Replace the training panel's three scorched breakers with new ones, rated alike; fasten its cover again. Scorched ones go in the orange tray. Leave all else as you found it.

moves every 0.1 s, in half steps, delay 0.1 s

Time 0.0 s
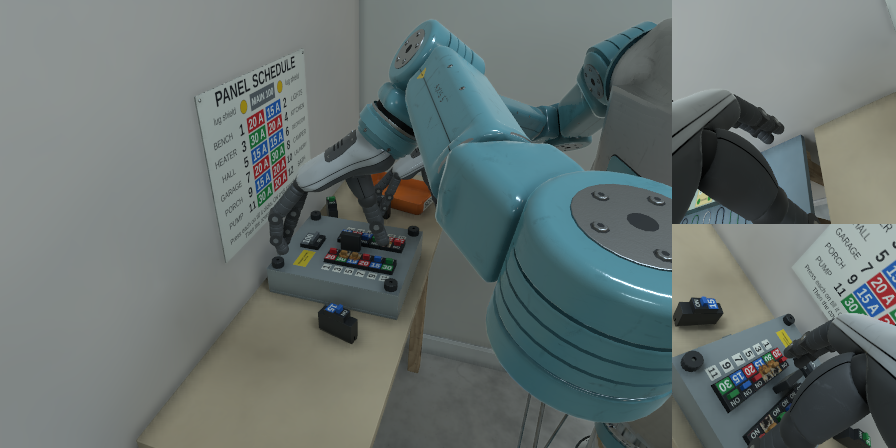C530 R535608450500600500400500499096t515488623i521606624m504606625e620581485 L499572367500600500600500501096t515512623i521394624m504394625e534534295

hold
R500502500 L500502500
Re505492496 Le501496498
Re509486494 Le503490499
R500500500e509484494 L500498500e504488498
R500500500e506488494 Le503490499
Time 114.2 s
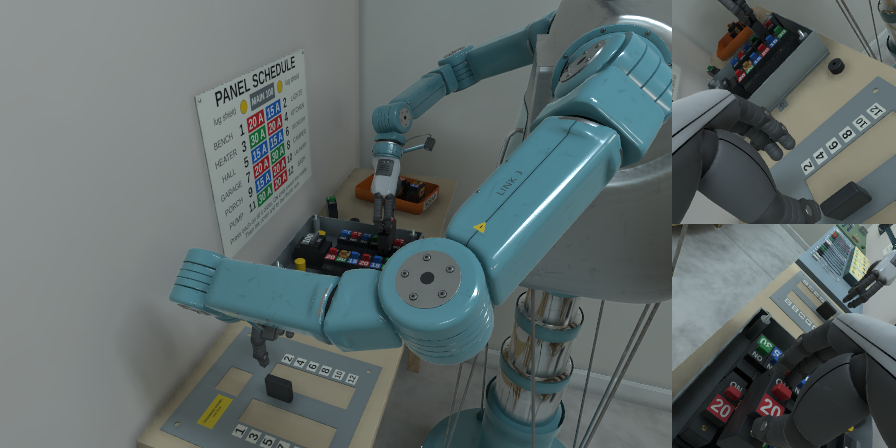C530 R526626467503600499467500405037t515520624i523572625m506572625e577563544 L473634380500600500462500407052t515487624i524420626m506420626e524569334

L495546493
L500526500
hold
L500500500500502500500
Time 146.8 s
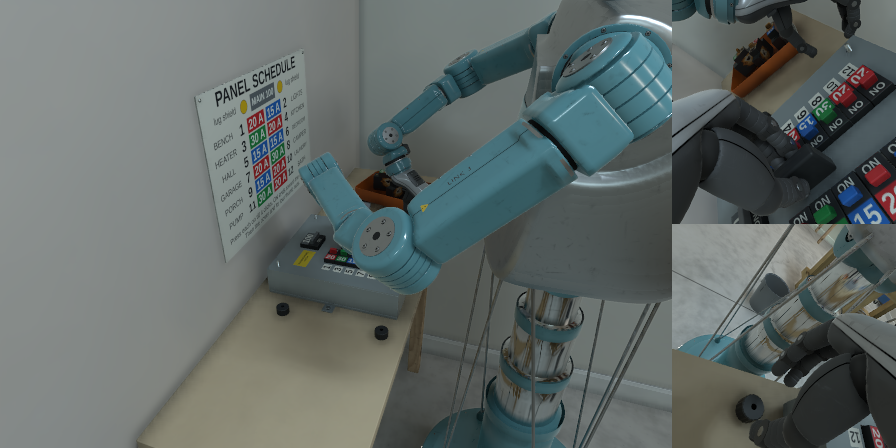C530 R549643495500600500572500430043t515518624i524575626m506575626e581566545 L504634465498600503467502406011t516468624i524441626m507441625e520584376

Rt500504499m500497499 L499496498t500502500i500498500m500497500
Rt500501500i500499500m500499500 L500478500t500505500i500493500m500493500
Rt500501500 L501458497500498500500t500510500i499489500m500489500
L506452481500490500500i500489500m500490500
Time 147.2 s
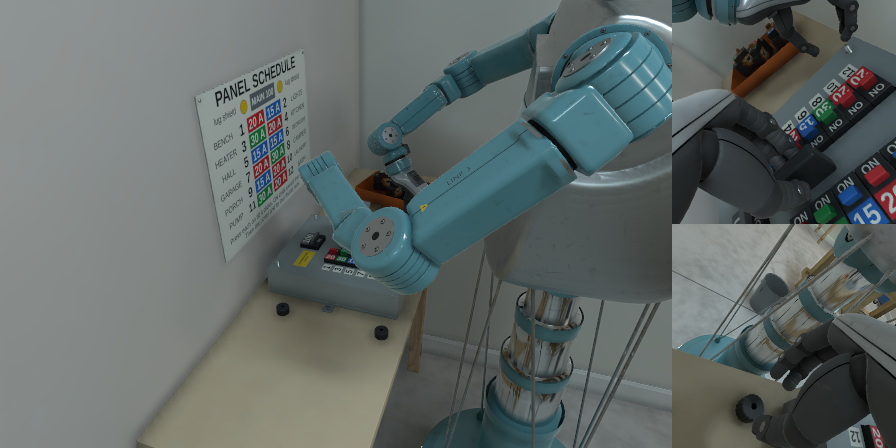C530 R549643495500600500572500430036t515521624i524573626m506572625e581566545 L504631465498600502467501406020t515472625i524436626m507436625e519582375

L513456459500480500500
L518472440499470498500t500502500
L521490430499464498500
L522500428499462498500
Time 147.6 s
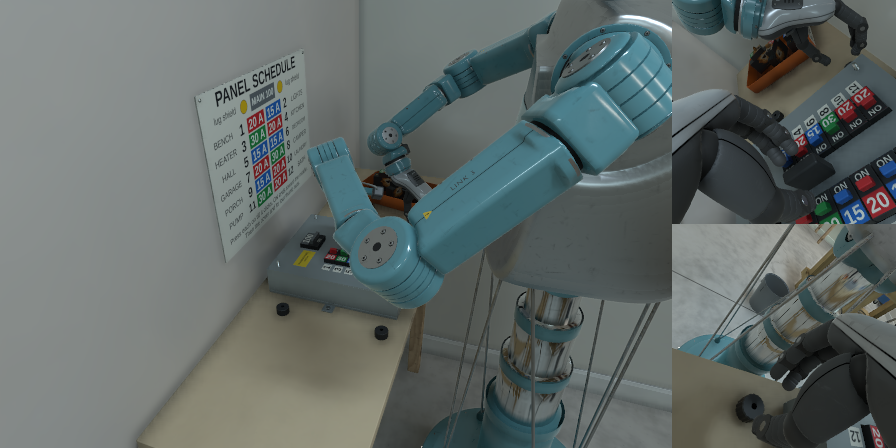C530 R549643495500600500572500430036t515521624i524572625m506572626e581566545 L507623455498600502483501401036t515479624i524427626m507428625e521583361

L522500428499462498500
L522500428499462498500
L522502428499462498500
L520500428499462498500
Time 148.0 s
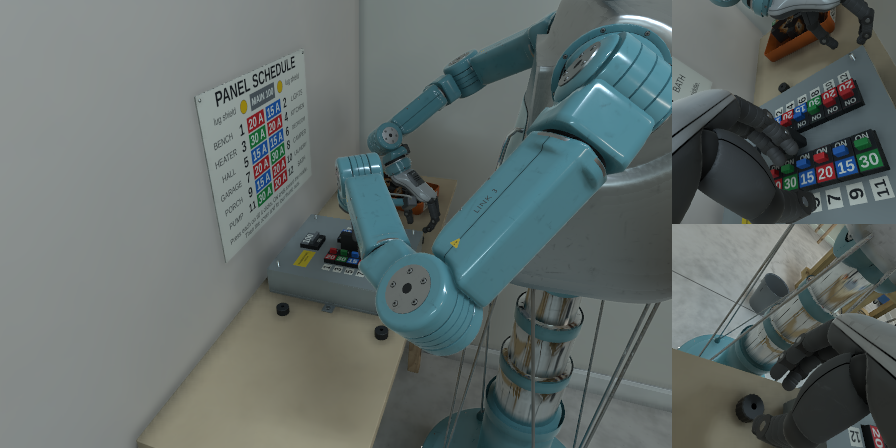C530 R549643495500600500572500430036t515521624i524572625m506572626e581566545 L512623440498600501512501401036t515479625i524427626m507428625e529583343

L522500428499462498500
L522500428499462498500
L520504428499462498500
L519516431499464498500
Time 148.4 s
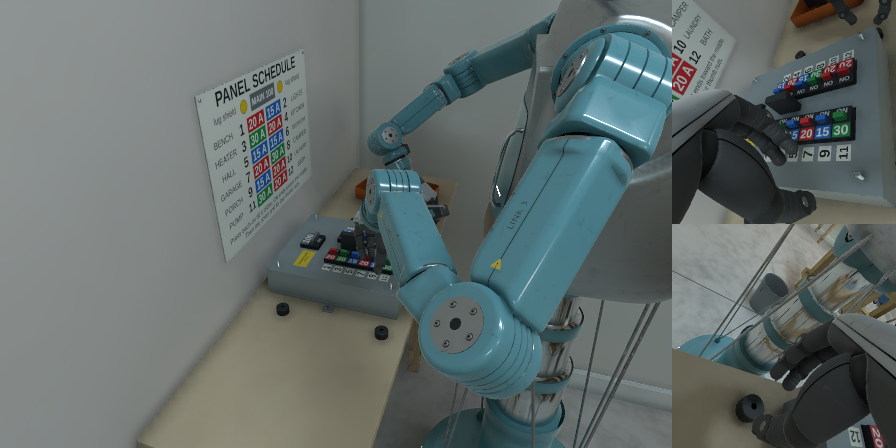C530 R549643495500600500572500430036t515521624i524572625m506572626e581566545 L516623424499600501539501408036t515479625i524427626m507428625e539580329

L518536438499468498500
L511566462499480498500
L505586485
L502576499498498501500
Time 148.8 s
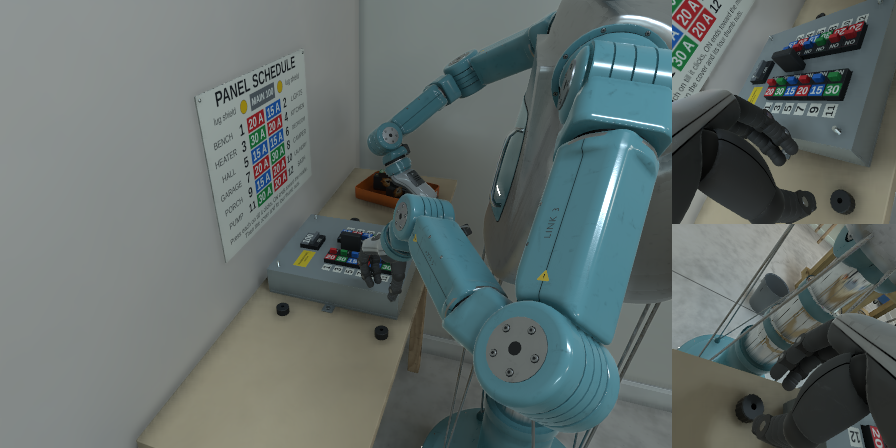C530 R549643495500600500572500430036t515521624i524572625m506572626e581566545 L519633414500600500556500417036t515479625i524427626m507428625e548580322

L501554502
L500528500
hold
hold
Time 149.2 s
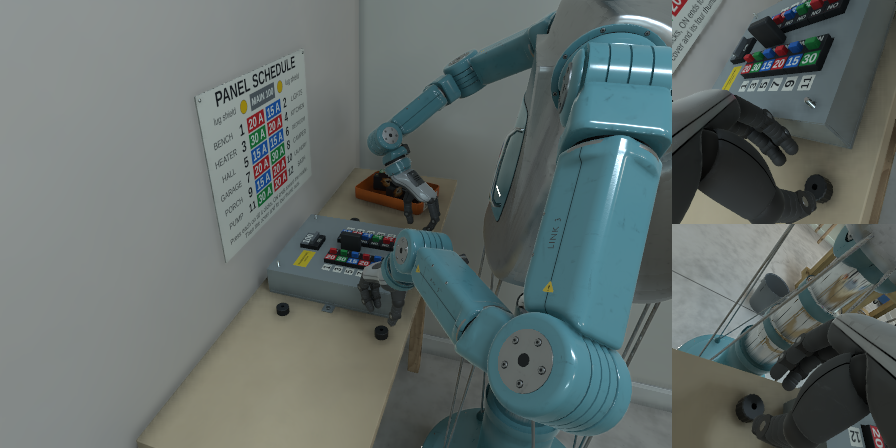C530 R549643495500600500572500430036t515521624i524572625m506572626e581566545 L519643414500600500556500417036t515479625i524427626m507428625e551583324

hold
R500516500 L500514500t500499500i500501500
R502530499 L497530499
R502536499e493512488 L497538499
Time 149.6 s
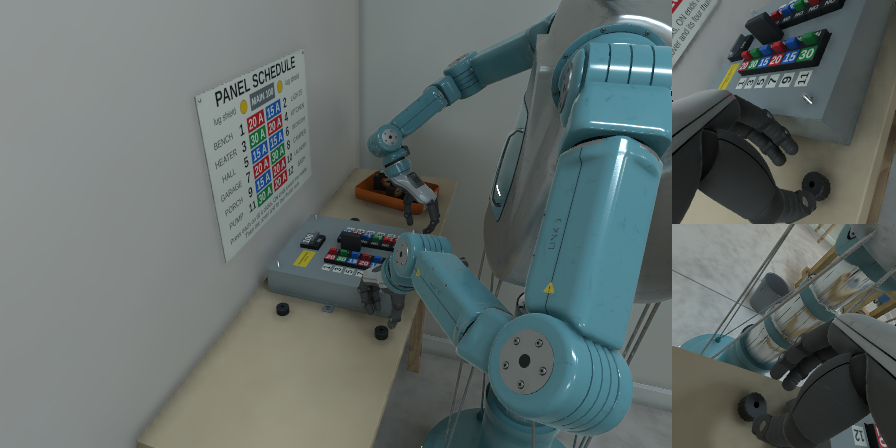C530 R549647494500600500572500430036t515521624i524572625m506572626e581568544 L519646414500600500556500417036t515478625i524428626m507428625e551583325

R500536500 L497536499
R500532500 L500532500
R502524499 L500524500
R500514500 L500514500500502500500
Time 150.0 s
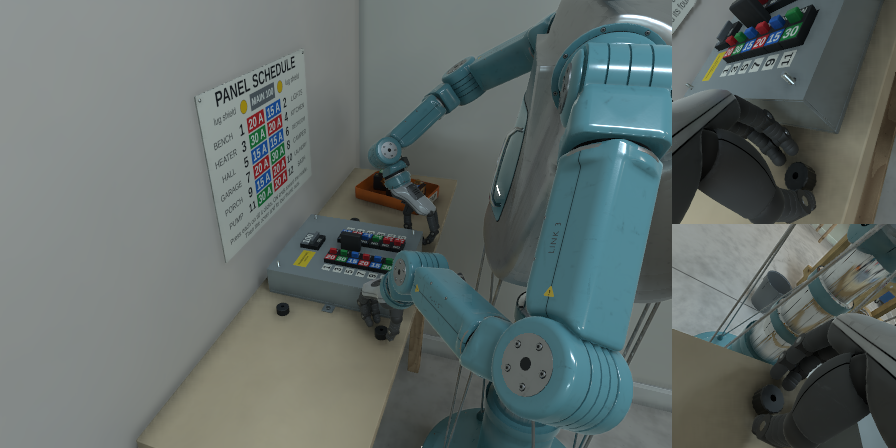C530 R549653494500600500572500430036t515521624i524572625m506572626e580570541 L519653413500600500556500417035t515478625i524428626m507428625e553586326

hold
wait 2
Rt500504500i500495500m500494500 Lt500495500i500506500m500505500
hold
Rt500504500i500494500m500494500 Lt500495500i500506500m500505500
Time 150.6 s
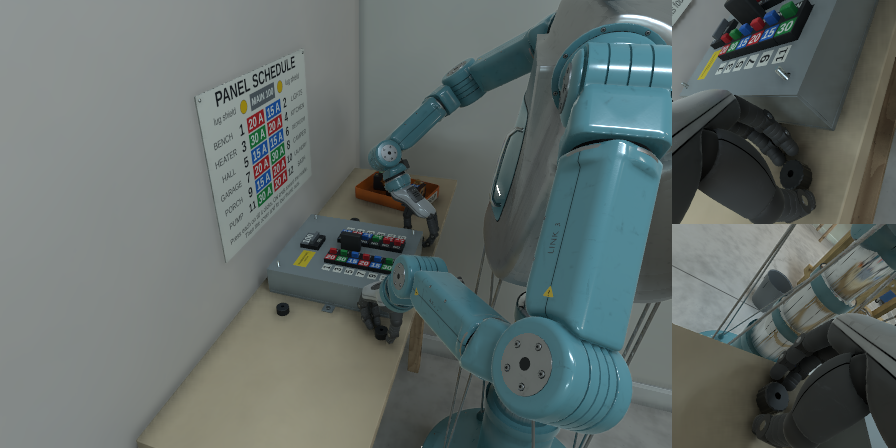C530 R549654494500600500572500430031t515523624i524570626m506569626e580571541 L519654413500600500556500417030t515476625i524431626m507430625e553586326

Rt500504500i500494500m500494500 Lt500495500i500506500m500506500
Rt500504500i500494500m500494500 Lt500495500i500506500m500505500
Rt500504500i500494500m500494500 Lt499500500i499502500m500506500
Rt500501500i500499500m500499499 Lt500497499i499503499m499502499
